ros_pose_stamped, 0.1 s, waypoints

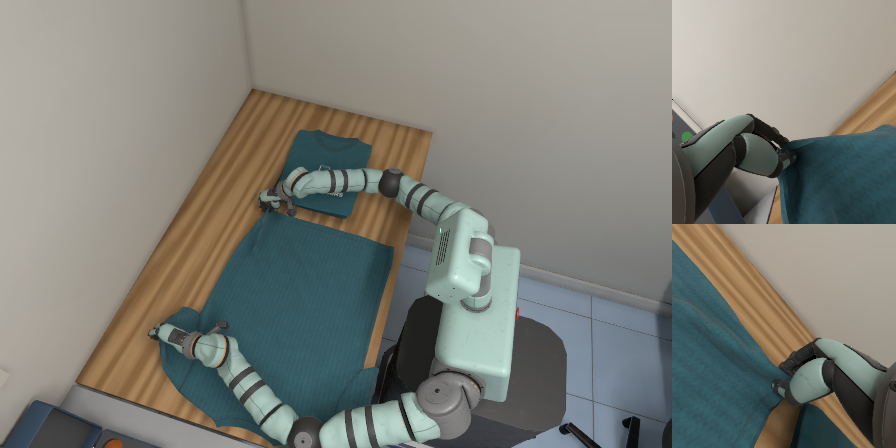R 721 -254 833, 5 0 -100, 100 0 5, 0, tips 14 36 102, 18 49 105, 3 48 105. L 828 237 881, 62 0 -79, -79 -1 -62, 0, tips 16 -40 101, 18 -51 106, 3 -43 103. Base. Camera 326 529 2061, 12 -54 -83, -96 -29 5
right_pose: {position: {x: 0.7215, y: -0.2536, z: 0.8331}, orientation: {x: 0.707, y: 0.707, z: 0.016, w: 0.018}}
right_gripper: {position: 0.0000}
right_thumb: {thumb_x: 0.0140, thumb_y: 0.0359, thumb_z: 0.1017}
right_index: {index_x: 0.0177, index_y: 0.0488, index_z: 0.1049}
right_middle: {middle_x: 0.0028, middle_y: 0.0482, middle_z: 0.1045}
left_pose: {position: {x: 0.8281, y: 0.2373, z: 0.8814}, orientation: {x: -0.670, y: 0.666, z: -0.233, w: 0.230}}
left_gripper: {position: 0.0000}
left_thumb: {thumb_x: 0.0164, thumb_y: -0.0400, thumb_z: 0.1014}
left_index: {index_x: 0.0182, index_y: -0.0511, index_z: 0.1061}
left_middle: {middle_x: 0.0029, middle_y: -0.0428, middle_z: 0.1031}
base: {forward: 0.0000, left: 0.0000, turn_left: 0.000}

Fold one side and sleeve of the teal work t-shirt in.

right_pose: {position: {x: 0.7166, y: -0.2534, z: 0.8394}, orientation: {x: 0.707, y: 0.707, z: 0.025, w: 0.027}}
right_thumb: {thumb_x: 0.0170, thumb_y: 0.0628, thumb_z: 0.0856}
right_index: {index_x: 0.0162, index_y: 0.0258, index_z: 0.0928}
right_middle: {middle_x: 0.0036, middle_y: 0.0380, middle_z: 0.0989}
left_pose: {position: {x: 0.8082, y: 0.2373, z: 0.9046}, orientation: {x: -0.667, y: 0.663, z: -0.242, w: 0.239}}
left_thumb: {thumb_x: 0.0174, thumb_y: -0.0652, thumb_z: 0.0853}
left_index: {index_x: 0.0163, index_y: -0.0254, index_z: 0.0934}
left_middle: {middle_x: 0.0039, middle_y: -0.0358, middle_z: 0.0993}
base: {forward: -0.0002, left: 0.0001, turn_left: 0.000}
